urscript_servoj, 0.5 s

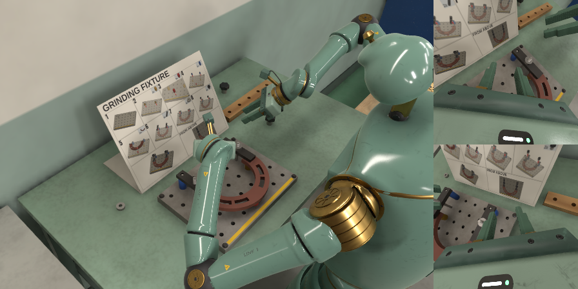R joints 112 43 -113 130 58 -63 -85, 502 -89 156, 64 36 -68, 49 -87 1, 40. L joints 51 43 -41 125 84 -81 -150, 493 94 158, 45 -62 -65, -81 -59 -1, 38. Torso joints 306. Base. Camera 14 757 960, 42 -59 -70, -80 -60 3
servoj([1.9525, 0.7528, -1.9678, 2.2650, 1.0078, -1.1001, -1.4833]) # right
rq_move(161) # right
servoj([0.8819, 0.7457, -0.7113, 2.1836, 1.4605, -1.4053, -2.6161]) # left
rq_move(167) # left
set_torso([0.306])
set_base([0.000, 0.000, 0.0000])

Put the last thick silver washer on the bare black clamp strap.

servoj([1.9527, 0.7509, -1.9673, 2.2655, 1.0080, -1.1021, -1.4812]) # right
servoj([0.8820, 0.7468, -0.7108, 2.1846, 1.4613, -1.4054, -2.6157]) # left
set_base([0.023, -0.077, 0.2777])
